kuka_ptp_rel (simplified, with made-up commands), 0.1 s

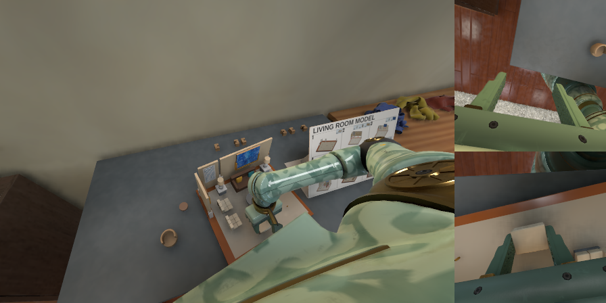R joints 34 59 -79 128 83 -97 -80, 203 -239 49, -22 1 -98, 4 100 0, 45. L joints 51 70 -34 130 145 -143 98, 336 330 320, 0 1 -100, -21 -98 -1, 70. Torso joints 416. Base. Head -30 49. Camera 109 -39 650, 57 -33 -75, -50 -86 0

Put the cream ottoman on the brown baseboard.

R: PTP_REL {A1 -0.21, A2 -0.25, A3 -0.04, A4 -0.51, A5 -0.35, A6 0.31, A7 -0.31}
R: GRIP(34.7)
